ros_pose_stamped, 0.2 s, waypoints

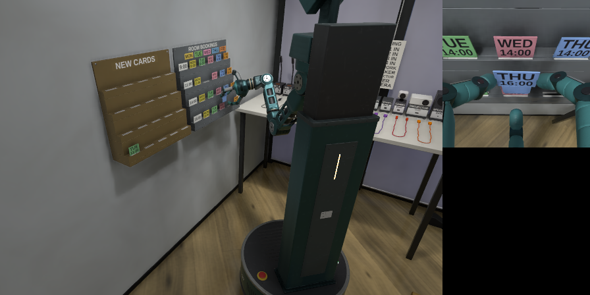R 585 220 917, 57 58 -57, 42 -81 -41, 55, tips 0 -36 152, 32 18 152, -29 17 152. Base. Camera -862 534 1367, 87 -17 -46, -19 -98 -1
pose: {position: {x: 0.5852, y: 0.2202, z: 0.9173}, orientation: {x: -0.879, y: -0.119, z: -0.365, w: 0.282}}
gripper: {position: 0.0547}
thumb: {thumb_x: 0.0000, thumb_y: -0.0361, thumb_z: 0.1523}
index: {index_x: 0.0319, index_y: 0.0184, index_z: 0.1522}
middle: {middle_x: -0.0294, middle_y: 0.0170, middle_z: 0.1520}
base: {forward: 0.0000, left: 0.0000, turn_left: 0.000}

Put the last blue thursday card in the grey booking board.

pose: {position: {x: 0.6215, y: 0.1915, z: 0.9059}, orientation: {x: -0.879, y: -0.120, z: -0.365, w: 0.282}}
gripper: {position: 0.0398}
thumb: {thumb_x: 0.0000, thumb_y: -0.0337, thumb_z: 0.1516}
index: {index_x: 0.0293, index_y: 0.0169, index_z: 0.1515}
middle: {middle_x: -0.0301, middle_y: 0.0177, middle_z: 0.1521}
